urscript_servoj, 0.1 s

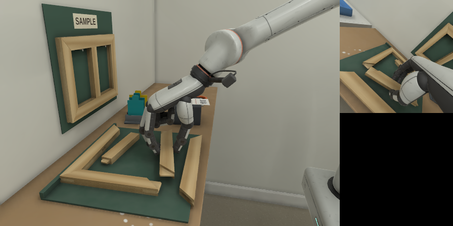R joints -7 -3 123 12 27 -34, 577 117 846, 3 1 -100, 95 32 3, 28, tips 22 41 177, 34 91 178, 9 91 178, -14 58 86, -30 57 77. Torso joints 328. Base. Camera 399 649 1148, 29 -89 -35, -95 -31 2
servoj([-0.1259, -0.0597, 2.1509, 0.2155, 0.4697, -0.5849])
rq_move(202)
set_thumb([0.022, 0.041, 0.177])
set_index([0.034, 0.091, 0.178])
set_middle([0.009, 0.091, 0.178])
set_ring([-0.014, 0.058, 0.086])
set_little([-0.030, 0.057, 0.077])
set_torso([0.328])
set_base([0.000, 0.000, 0.0000])

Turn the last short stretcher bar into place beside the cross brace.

servoj([-0.0717, -0.0407, 2.0921, 0.3166, 0.5788, -0.8343])
rq_move(230)
set_thumb([0.024, 0.064, 0.170])
set_index([0.033, 0.080, 0.175])
set_middle([0.009, 0.080, 0.174])
set_ring([-0.014, 0.058, 0.083])
set_little([-0.030, 0.058, 0.075])
